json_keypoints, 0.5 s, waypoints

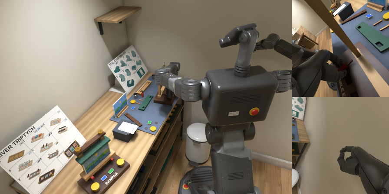R 460 -292 1176, 26 5 -97, 94 20 26, 0, tips 32 78 95, 28 110 121, 6 40 64, -10 38 59, -22 37 55. L 482 250 896, 0 0 -100, 91 -41 0, 15, tips 22 -38 124, 21 -64 127, 4 -73 125, -10 -40 66, -22 -39 60. Base. Camera -818 480 1860, 80 -3 -59, -8 -99 -7
{"right": {"points": [429.3, -298.6, 1292.2, 450.6, -294.1, 1173.7, 469.4, -290.0, 1179.0], "thumb": [32.4, 78.1, 94.6], "index": [28.5, 109.7, 121.1], "middle": [5.8, 40.3, 64.4], "ring": [-9.9, 38.1, 59.1], "little": [-22.3, 37.1, 54.5]}, "left": {"points": [482.3, 249.1, 1015.9, 498.0, 242.5, 895.8, 466.2, 256.9, 896.0], "thumb": [22.5, -38.3, 124.5], "index": [21.2, -63.8, 126.9], "middle": [4.1, -72.7, 125.1], "ring": [-9.6, -40.3, 66.2], "little": [-21.5, -39.2, 59.9]}, "base": [0.0, 0.0, 0.000]}

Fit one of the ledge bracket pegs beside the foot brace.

{"right": {"points": [429.3, -298.6, 1291.9, 450.6, -294.1, 1173.5, 469.4, -290.0, 1178.8], "index": [28.5, 110.1, 121.2], "middle": [5.8, 40.4, 64.3], "ring": [-10.0, 37.3, 59.2], "little": [-21.4, 37.2, 55.1]}, "left": {"points": [482.0, 248.8, 1016.0, 498.1, 242.0, 896.0, 465.6, 256.7, 896.1], "thumb": [23.4, -37.8, 124.5], "index": [21.3, -64.7, 126.8], "middle": [4.0, -71.9, 125.6], "ring": [-9.6, -40.4, 66.2], "little": [-21.4, -39.2, 60.0]}, "base": [-0.1, -0.1, 0.000]}
